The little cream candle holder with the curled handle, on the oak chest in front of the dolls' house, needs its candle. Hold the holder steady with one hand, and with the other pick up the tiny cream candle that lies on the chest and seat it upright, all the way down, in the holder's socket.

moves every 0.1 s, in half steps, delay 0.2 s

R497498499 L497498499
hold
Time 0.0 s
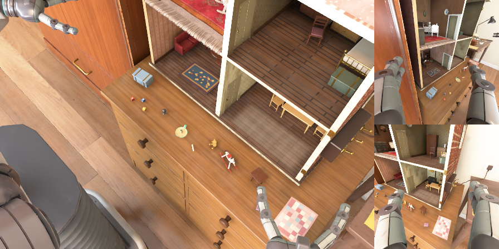C559 R553654301533519592594488469126t500425646i512574647m488574647e445676230 L425654434599514502502498400126t500575645i512426647m488426647e316676361

hold
R499496498
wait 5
R500498500 L501498497t500499500i500501500m500501500
R505506504t500506500i500494500m500494500 L509504491t500495500i500505500m500505500
R508514511t500512500i500489500m500489500 L518512483i500505500m500505500
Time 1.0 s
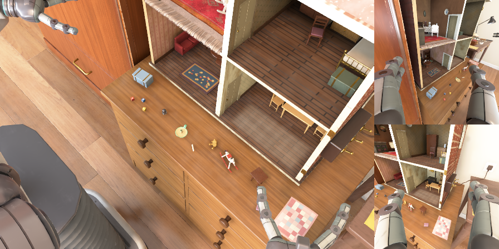C559 R553654301533519592594488469126t500425646i512574647m488574647e445677230 L425654434599514502502498400126t500575645i512426647m488426647e316676361

R505528522t500511500i500489500m500489500 L530522472t500495500i500505500m500505500
R496540534499500498500t500509499i500490499m500490499 L541532462494502501500t500496501i500503501m500503501
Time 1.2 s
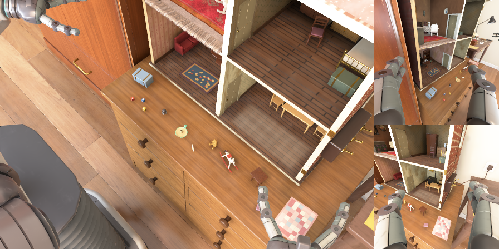C559 R554655302533519592594488469124t500429646i512570647m488570647e445677231 L427655433599514502502499400125t500572646i512429647m488429647e316676360

R478552544494500497500t500507500i500489500m500489500 L552542454478504505500t500485504i500512503m500512503
R460560553484500495500t500506500i500489500m500489500 L560550447463506511500t500499501i500502501m500502501
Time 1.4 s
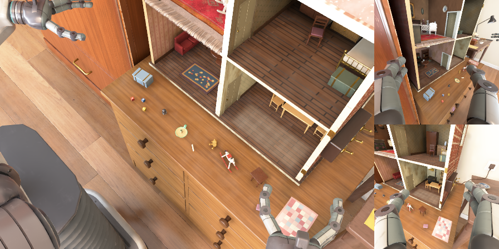C559 R554659305533519592594488469108t500437646i512562647m488562647e446677232 L431658429599515502502498400120t500569646i512432647m488432647e317677358

R445564559470498491500t500506500i500488500m500488500 L560548447451506515500t500490502i500509501m500509501e521510518
R437562561460496485500t500506500i500489498m500489498 L559548450446506518500t500507497i500495498m500495498e528512526
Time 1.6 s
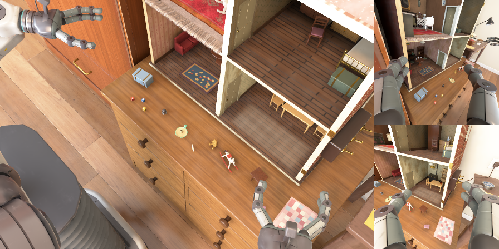C559 R551666310533522592594485470098t500441646i512556647m488556647e443678233 L437663424599517498500487401108t500562648i512437648m488437648e318677358

R433564561454492486500t500507499i500489493m500489493 L559548450443506521500t500497500i500502500m500502500e531512533
R432564559452490487500t500508499i500488487m500488487 L558546451443506524500t500507497i500493498m500493498e536514533
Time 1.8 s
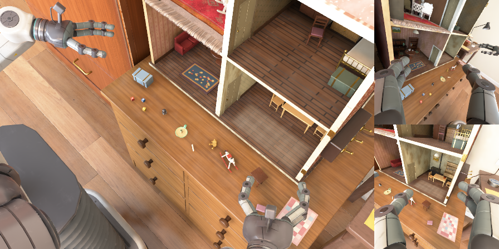C559 R545673317533532589594478473087t500445646i512549647m488549647e439678233 L444669418597522492500468405104t500561648i512440649m488440649e320678359

R432562559452490487500t500509498i500488486m500488486e491506516 L558546451445504525500e543514529
R430562560452488487500t500509495i500489491m500489491e495512525 L559548453446502527500e549514524
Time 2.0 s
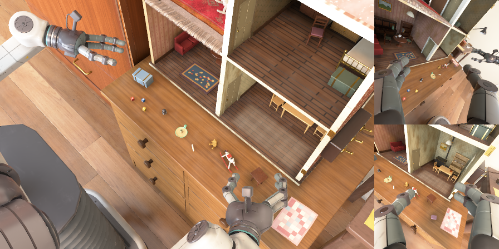C559 R538681324532546583593469481075t500449645i512541643m488541643e436677233 L451675412595527484501448414108t500563647i512438648m488438648e324680363

R430562560451484490500t500509492i500489496m500489496e508514527 L559548453445500529500e554514521
R431560558452482492500t500510488i500490499m500490499 L557548454450498529500t500501500e557512517
